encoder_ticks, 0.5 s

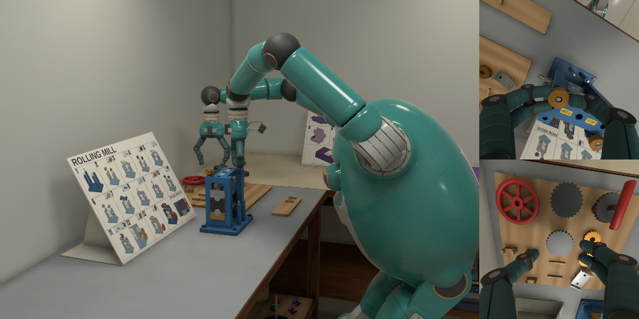R joints 115 85 -90 82 -75 85 26, 555 -412 918, -1 0 -100, -100 8 1, 62, tips 0 -40 145, 12 39 146, -12 39 146. L joints 161 24 -120 87 -35 63 165, 436 -88 972, 0 1 -100, -14 99 1, 20, tips 0 20 129, 12 -18 130, -12 -17 129. Torso joints 393. Base. Camera 313 1592 1369, 7 -97 -22, -100 -7 -1
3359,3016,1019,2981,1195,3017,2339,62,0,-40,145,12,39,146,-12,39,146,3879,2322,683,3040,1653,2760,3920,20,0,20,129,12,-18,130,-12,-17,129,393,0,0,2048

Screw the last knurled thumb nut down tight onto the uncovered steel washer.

3359,3016,1019,2981,1195,3017,2339,62,0,-40,145,12,39,146,-12,39,146,3840,2343,744,3041,1583,2792,3685,3,0,12,125,12,-11,127,-12,-11,128,393,0,0,2048
